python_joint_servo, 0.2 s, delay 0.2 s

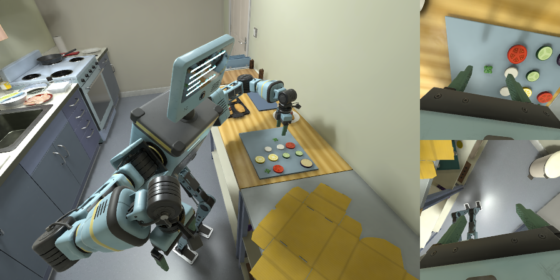R joints 157 76 -95 113 112 -116 41, 378 -411 256, 0 0 -100, 0 -100 0, 110. L joints -43 97 77 110 94 -95 64, 422 464 91, -1 0 -100, 59 -81 0, 75. Torso joints 387. Base. Camera 613 -579 823, -43 65 -62, 86 52 -6
right.servo_j([2.732, 1.333, -1.660, 1.965, 1.953, -2.016, 0.713])
right.gripper.move(0.110)
left.servo_j([-0.745, 1.699, 1.339, 1.923, 1.645, -1.650, 1.113])
left.gripper.move(0.075)
torso.move(0.387)
base.move(0.000, 0.000, 0.000)

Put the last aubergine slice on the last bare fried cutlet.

right.servo_j([2.727, 1.336, -1.664, 1.968, 1.949, -2.011, 0.711])
left.servo_j([-0.808, 2.011, 1.333, 1.705, 1.686, -1.562, 1.194])
torso.move(0.389)
